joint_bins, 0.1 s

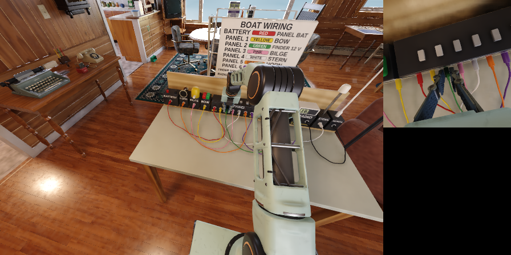R joints -8 52 3 67 -9 39 16, 751 110 68, 37 0 -93, 0 -100 0, 16. Torso joints 300. Base. Camera -2 155 638, 68 17 -72, 24 -97 0

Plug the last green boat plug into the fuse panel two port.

128 128 128 128 128 128 128 52 128 128 128 128
